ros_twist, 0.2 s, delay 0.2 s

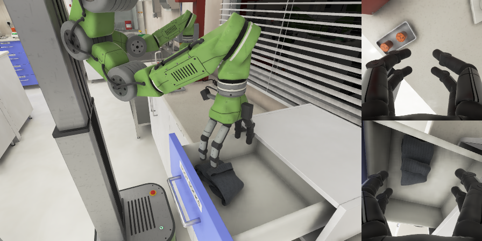R 300 -434 1054, 4 -5 -100, 94 35 2, 116, tips 19 -66 146, 18 66 147, -18 66 147, -18 -66 146. L 448 269 1040, 0 0 -100, 86 -50 0, 36, tips 19 26 147, 18 -26 146, -18 -26 147, -18 26 147. Base. Camera 76 -756 1367, 26 81 -52, 95 -31 -2

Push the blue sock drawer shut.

right_twist: {linear: {x: -0.006, y: -0.035, z: 0.028}, angular: {x: -0.08, y: -0.05, z: 0.31}}
right_gripper: {position: 0.116}
right_thumb: {thumb_x: 0.000, thumb_y: 0.000, thumb_z: 0.000}
right_index: {index_x: 0.000, index_y: 0.000, index_z: 0.000}
right_middle: {middle_x: 0.000, middle_y: 0.000, middle_z: 0.000}
right_ring: {ring_x: 0.000, ring_y: 0.000, ring_z: 0.000}
left_twist: {linear: {x: 0.000, y: 0.000, z: 0.000}, angular: {x: 0.00, y: 0.00, z: 0.00}}
left_gripper: {position: 0.036}
left_thumb: {thumb_x: 0.000, thumb_y: 0.000, thumb_z: 0.000}
left_index: {index_x: 0.000, index_y: 0.000, index_z: 0.000}
left_middle: {middle_x: 0.000, middle_y: 0.000, middle_z: 0.000}
left_ring: {ring_x: 0.000, ring_y: 0.000, ring_z: 0.000}
cmd_vel: {linear: {x: 0.000, y: 0.000}, angular: {z: 0.00}}
